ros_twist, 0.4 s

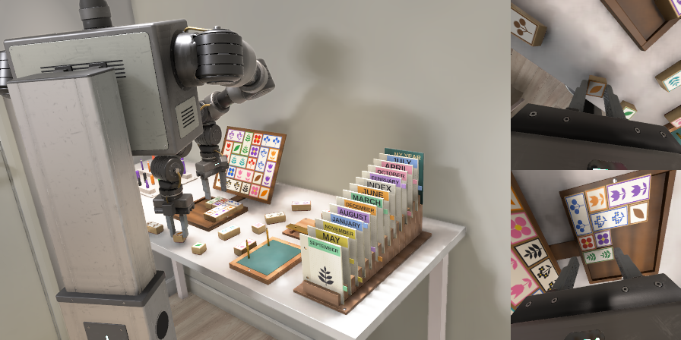R 502 -41 863, 0 0 -100, -88 48 0, 65. L 251 -1 836, 0 0 -100, -3 -100 0, 30. Base. Camera -890 -581 1452, 91 25 -33, 23 -97 -11

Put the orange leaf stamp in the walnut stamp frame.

right_twist: {linear: {x: -0.043, y: -0.222, z: 0.120}, angular: {x: -0.01, y: 0.02, z: 0.44}}
right_gripper: {position: 0.044}
left_twist: {linear: {x: 0.094, y: -0.045, z: 0.061}, angular: {x: 0.00, y: 0.00, z: -0.43}}
left_gripper: {position: 0.022}
cmd_vel: {linear: {x: 0.000, y: 0.000}, angular: {z: 0.000}}
